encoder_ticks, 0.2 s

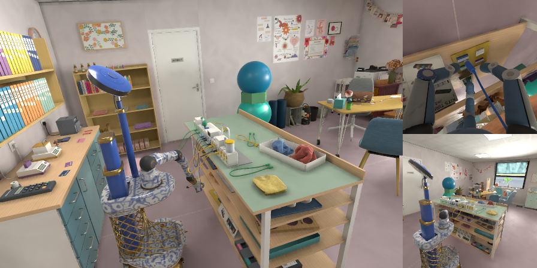R joints -46 100 -3 62 -4 -17 -3, 489 423 355, 40 40 -82, 44 70 56, 44, tips 0 -30 147, 26 15 147, -26 15 146. Torso joints 392. Base. Camera 166 -1410 1660, 19 91 -36, 97 -24 -8
1520,3184,2015,2757,1999,1858,2010,44,0,-30,147,26,15,147,-26,15,146,392,0,0,2048

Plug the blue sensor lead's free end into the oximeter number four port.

1522,3193,2017,2742,1995,1862,2009,44,0,-31,147,26,15,147,-26,15,146,392,0,0,2048
